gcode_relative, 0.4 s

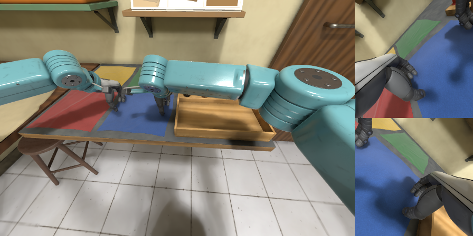R 632 87 22, 1 0 -100, 100 -5 1, 44, tips 15 17 125, 21 76 125, 4 76 125. L 641 281 23, 1 0 -100, -100 5 -1, 44, tips 15 -18 124, 21 -76 125, 4 -77 125. Base. Head 4 46. Camera 260 6 352, 69 5 -72, 7 -100 0

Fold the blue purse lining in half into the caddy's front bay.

T1 G91 G1 X-0.4 Y-0.4 Z-1.5 A0.0 B0.0 C0.0 S44.1
T2 G91 G1 X1.0 Y-0.1 Z-1.5 A0.0 B0.0 C0.0 S44.0
